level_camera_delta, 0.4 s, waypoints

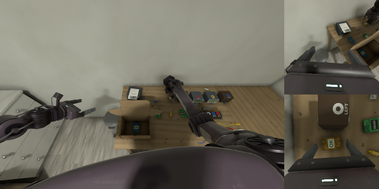R 267 702 507, 34 94 4, 10 0 -99, 97. L -336 503 293, 39 64 66, 86 0 -50, 110. Base. Head -10 53. Camera 1547, 0 80 60, 100 0 0

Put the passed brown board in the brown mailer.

R499525501500499500500 L500500500
